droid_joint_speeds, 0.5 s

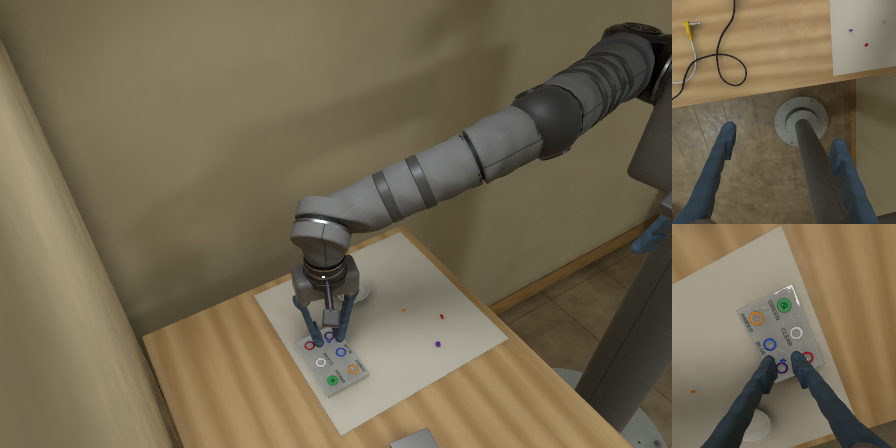R joints 99 -9 130 53 35 79 61, 680 -353 35, 0 0 -100, 89 -45 0, 20. L joints 121 23 -100 109 -93 101 -160, 413 31 272, 0 0 -100, -51 -86 0, 124. Camera 1032 70 778, -50 -56 -66, -74 68 -2

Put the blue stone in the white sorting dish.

[-0.04, -0.01, -0.01, -0.01, 0.02, -0.03, 0.03, 0.90, 0.00, 0.00, 0.00, 0.00, 0.00, 0.00, 0.00, 0.00]
